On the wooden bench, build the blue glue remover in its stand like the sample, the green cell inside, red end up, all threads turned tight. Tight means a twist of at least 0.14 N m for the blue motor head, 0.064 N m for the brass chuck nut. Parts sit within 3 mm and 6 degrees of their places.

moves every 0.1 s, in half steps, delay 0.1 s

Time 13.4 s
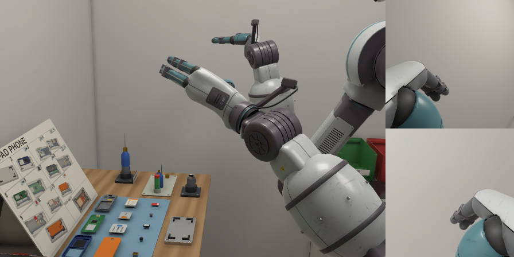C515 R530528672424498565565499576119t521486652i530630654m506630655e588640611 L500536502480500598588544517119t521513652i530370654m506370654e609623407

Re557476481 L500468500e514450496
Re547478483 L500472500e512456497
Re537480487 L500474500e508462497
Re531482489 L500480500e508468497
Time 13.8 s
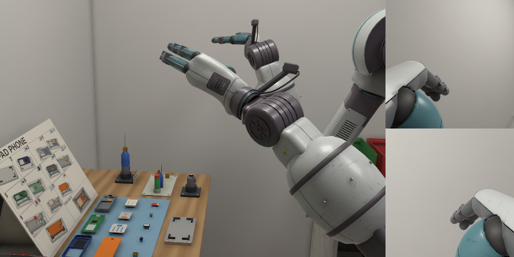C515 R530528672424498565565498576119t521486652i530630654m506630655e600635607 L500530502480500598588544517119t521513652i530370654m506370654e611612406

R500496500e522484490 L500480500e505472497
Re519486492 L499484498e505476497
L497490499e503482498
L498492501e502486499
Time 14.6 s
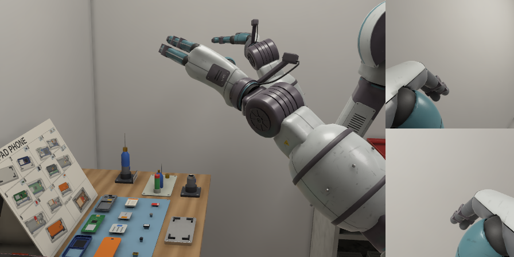C515 R530528672424498565565498576119t521486652i530630654m506630655e608631604 L500526502480500598589542518119t521513652i530370654m506370654e614604405

hold
hold
B501501499
B505506490
B512514475
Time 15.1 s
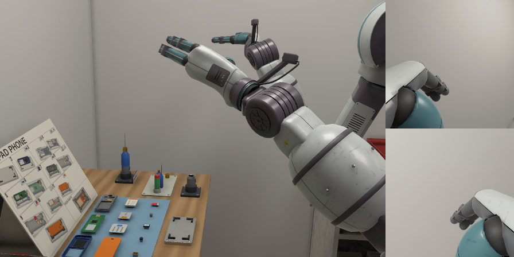C515 R530527672424498565565498576119t521486652i530630654m506630655e607631604 L500526502481500598589542518119t521513652i530370654m506370654e613604405

B518521461
B522525454
B523526454
B520523460
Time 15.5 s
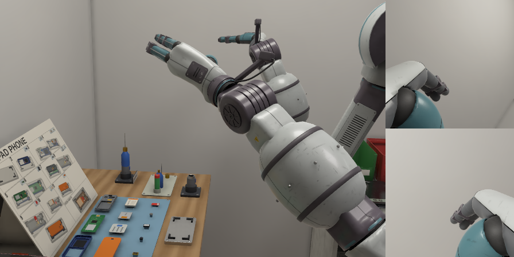C515 R538527677431498572572498569119t521486652i530630654m506630655e608631601 L490526511491500600590542508119t521514652i530370654m506370654e594604403

B514515472
B506506488
R508500506499500501500
hold
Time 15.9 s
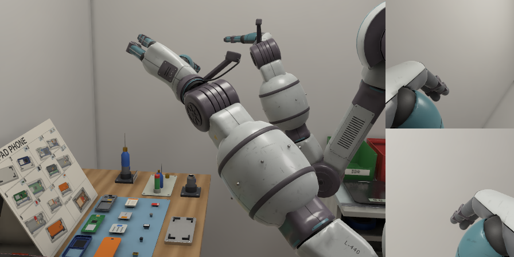C515 R543527679437498578578497563119t521486652i530630654m506630655e608631598 L481526518500500600591542500119t521514652i530370654m506370654e576604401

R504498501
hold
hold
hold
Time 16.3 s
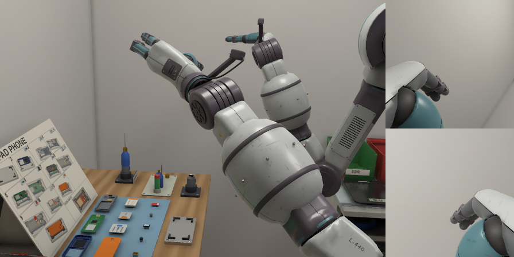C515 R545527680437498578578498563119t521486652i530630654m506630655e608631598 L483526518499500600591542501119t521514652i530370654m506370654e577604401

hold
hold
E507504
E525515
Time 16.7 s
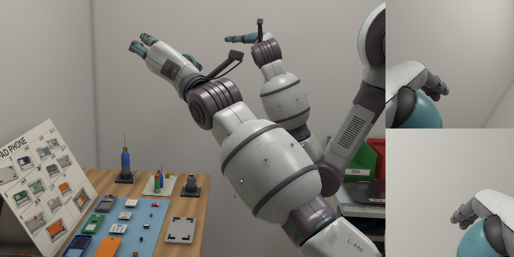C515 R544527679437498578578498563119t521486652i530630654m506630655e607631598 L483526518499500600591543501119t521514652i530370654m506370654e577604401

E543527
E548530
E535522
hold
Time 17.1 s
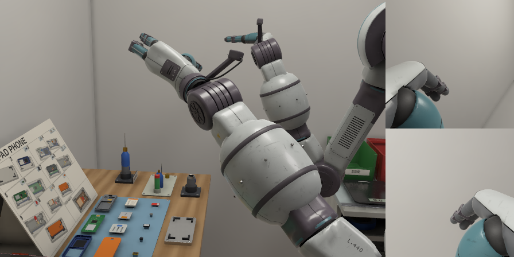C515 R544527679437498578578498563119t521486652i530630654m506630655e607631598 L483526518499500600591542501119t521514652i530370654m506370654e577604401

hold
hold
hold
L500500500
hold
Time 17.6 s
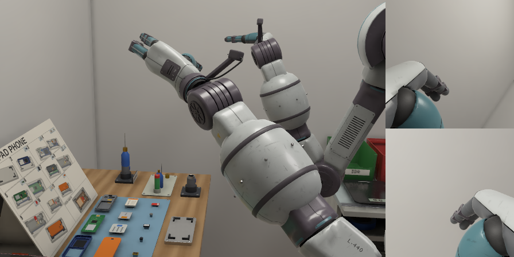C515 R544527679437498578578498563119t521486652i530629654m506630655e607631598 L483526518499500600591542501119t521514652i530370654m506370654e577604401

hold
Ri501500500
Ri502500500m501500500
Ri503500500m502500500
Rm503500500
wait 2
Ri501500500
hold
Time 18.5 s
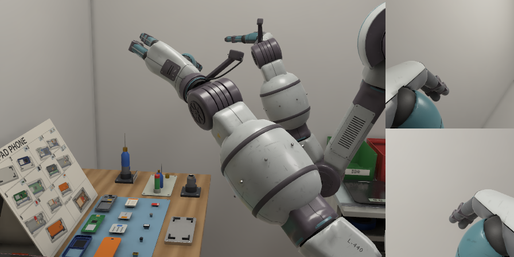C515 R544527679437498578578498563119t521486652i533629654m509630655e607631598 L483526518499500600591542501119t521514652i530370654m506370654e577604401

R493500497501498497500t500502501i501495501m500498500e506500510
R469498482505490490500t500505501i500492501m500494500e523496547
R445494466508484483500t500508501i500489501m500491500e526492559
R430494457510480479500t500510501i500490500m500490500e512490545
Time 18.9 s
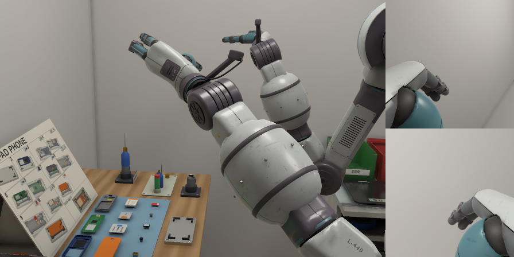C515 R540527676433499575574493566116t521489652i534623655m509627654e610631602 L483526518499500600591542501119t521514652i530370654m506370654e577604401

R422492453513476475500t500512501i500490500m500489500e496492519
R419496452512474474500i500490500m500489500e486496504
R421492451512474474500i500489500m500489500
R423492450513474475500t500501498i500489500m500489500
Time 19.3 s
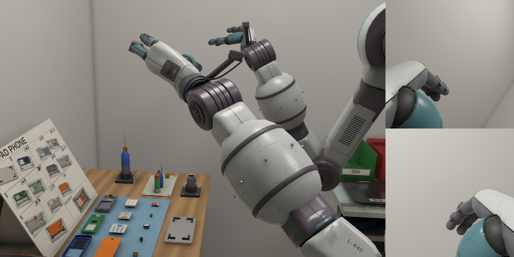C515 R522526666423507563560474576088t522503655i534610655m509613654e609629608 L483526518499500600591542501119t521514652i530370654m506370654e577604401

R424496451513474475500t500504499i500489500m500489500e487486532
R425498450513476475500t500508500i500490500m500489500e487484535
R429502448513476475500t500510500i500489500m500489500e487482532
R433506448514476474500t500511500i500489500m500489500e492484531
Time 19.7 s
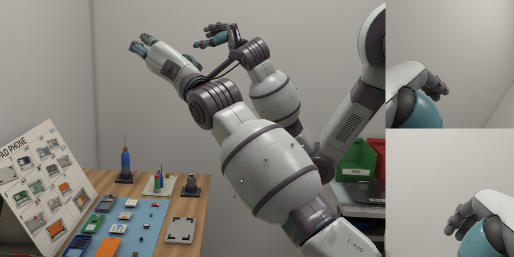C515 R506525655415517550540458581070t522508654i534596655m509599655e605626613 L483526518499500600591543501119t521514652i530370654m506370654e577604401

R439510449514476474500t500510500i500489500m500488500e495484534
R444512450517478475500t500510500i500494500m500489500e498484537
R450514451520480475500t500511500i500496500m500495500e500484538
R452518450520480475500t500511500m500496500e499484536
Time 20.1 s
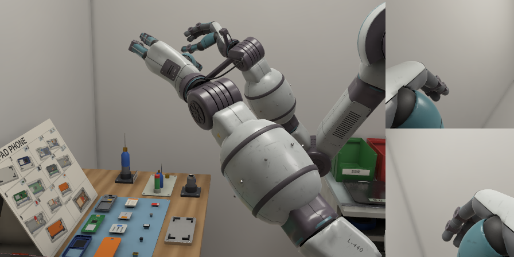C515 R493528643413528540517442580045t522520654i534585655m509586655e603622620 L483526518499500600591542501119t521514652i530370654m506370654e577604401

R453518449520480475500t500511500e497480535
R454522446520480475500t500508498i499495498m500494498e497480535
R455526448519478474500t500501500i500499500m500499500e495480534
R458528449517478475500t500501500m500501500e494478532
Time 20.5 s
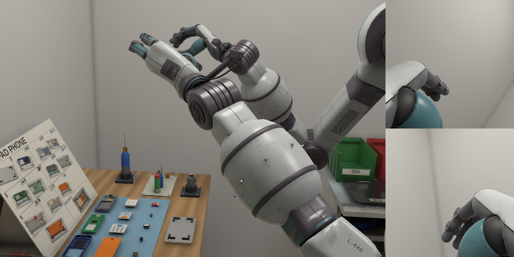C515 R482533632414539533495429571029t522532653i533581654m509581654e602618627 L483526518499500600591542501119t521514652i530370654m506370654e577604401

R460530449518480476500t500509499i500497500m500498500e493478533
R464536452520480475500t502521495i499491497m500492497e494478532
R466540455520480475500t499500500i500501500m500501500e497478533
R470536457520482475500t499493501
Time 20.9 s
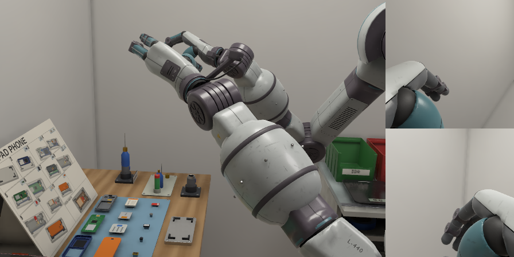C515 R474541621418550528472423558013t523544651i533576653m509577653e601614634 L483526518499500600591542501119t521514652i530370654m506370654e577604401

R475540461522482474500
R477544465523482476500t500495501
R481546467523482476500
R484548468523482476500e501474535
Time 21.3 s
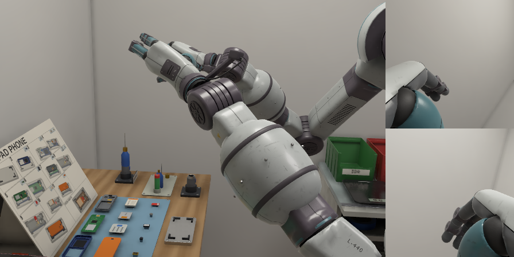C515 R469551613425560528452422540030t521533653i534583655m509583654e600609640 L483526518499500600591542501119t521514652i530370654m506370654e577604401

R486550471521482477500e501472535
R487552473520482475500e501474531
R491554475522484474500e498474527
R493554478523484476500e499474529
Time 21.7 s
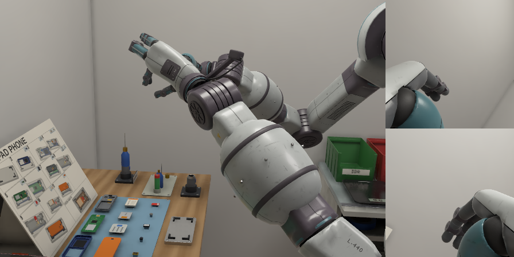C515 R466562607433568530435427520030t521533653i534583655m509583654e600604646 L483526518499500600590543501119t521514652i530370654m506370654e576604401

R494558480523482476500e501476528
R498558485520482475500e501476528
R500558488520484475500e500474526
R504562491520484475500e503476524
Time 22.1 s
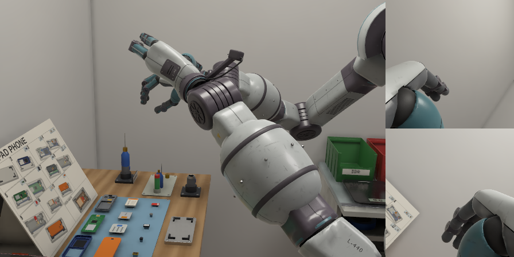C515 R466575603442574535421438500030t521533653i534583655m509583654e600599652 L483526518499500600591542501119t521514652i530370654m506370654e576604401

R506562494521484477500e505476526
R509566499522484474500
R512568504522484474500
R515564505520484475500
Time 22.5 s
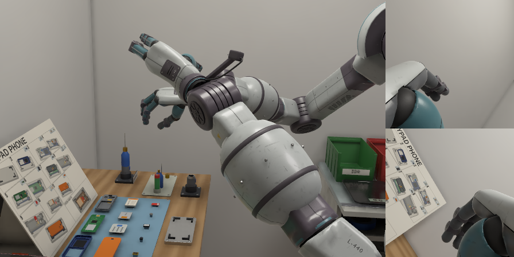C515 R468590602451577542413455480030t521533653i534583655m509583654e601594657 L483526518499500600591542501119t521514652i530370654m506370654e576604401

R517566508520484475500
R517568508522484474500
R514566507520484475500
R513560506518486476500e498482511
